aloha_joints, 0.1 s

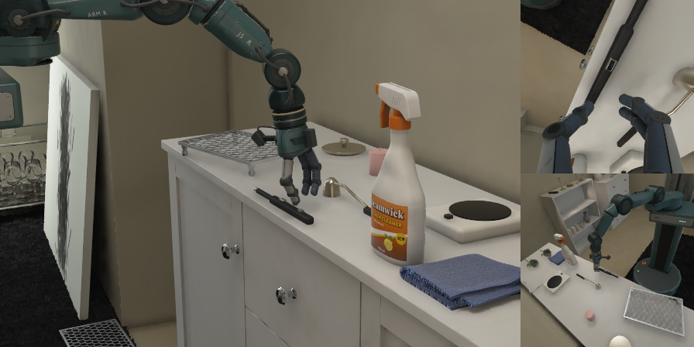R joints 32 -9 75 57 -2 39 -52, 606 -259 42, 13 -8 -99, 86 51 7, 32, tips 0 -25 123, 10 22 123, -10 22 123. Torso joints 738. Camera -81 -1583 505, 40 87 -27, 91 -42 -2
[0.556, -0.157, 1.313, 0.987, -0.034, 0.684, -0.908, 0.30, 0.000, -0.025, 0.123, 0.010, 0.022, 0.123, -0.010, 0.022, 0.123, 0.738]

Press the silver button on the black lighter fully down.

[0.533, -0.191, 1.249, 1.120, -0.049, 0.617, -0.839, 0.29, 0.000, -0.023, 0.122, 0.010, 0.022, 0.123, -0.010, 0.022, 0.123, 0.738]
